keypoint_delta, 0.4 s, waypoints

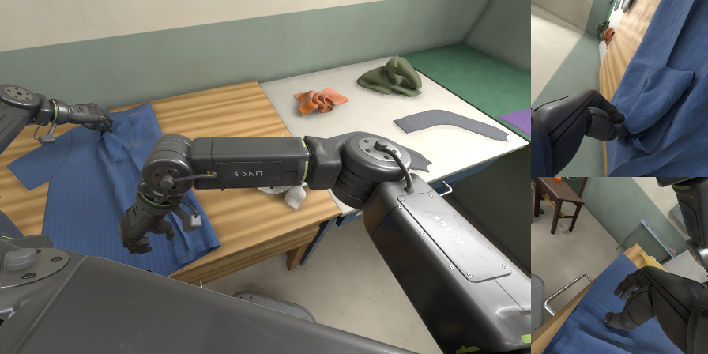R -214 408 132, 0 100 0, -89 0 -46, 30, tips 13 18 104, 18 60 105, 3 61 105, -11 61 103, -23 62 92. L -509 452 508, -13 93 36, -87 7 -49, 0, tips 12 -34 105, 18 -44 106, 2 -39 106, -11 -38 102, -23 -40 92. Base. Head 14 54. Camera 640, 0 82 58, 100 0 0

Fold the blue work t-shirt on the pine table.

R500500500504500502496500498t500500500i500500500m501501500r500500500l500500500 L509481503500500501500500501t505465480i498521490m502511493r500500500l500499500 B500500500
